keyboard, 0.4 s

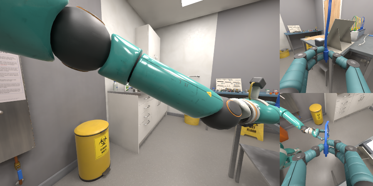R 493 -189 121, -42 71 56, 81 0 59, 6, tips 0 -14 144, 12 9 146, -12 11 146. L 394 85 266, 96 6 28, 28 8 -96, 7, tips 0 12 144, 12 -12 146, -12 -13 146. Base. Camera 244, 0 14 99, 100 0 0

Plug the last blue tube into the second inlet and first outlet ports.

R> x6 L> x7 B -72 -19 1.1
